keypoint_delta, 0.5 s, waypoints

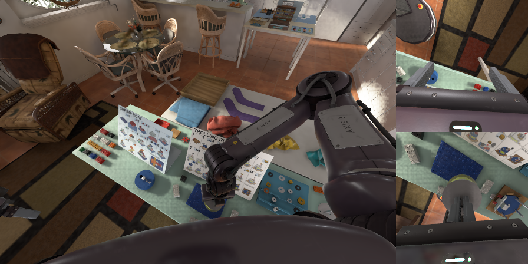R 65 614 135, 0 100 0, 100 0 10, 5. L -567 496 74, 0 100 0, -98 0 20, 110. Base. Camera 851, 0 79 61, 100 0 0

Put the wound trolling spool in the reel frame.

R501498495504500501494500500 L500499494500499501500499502 B400399466
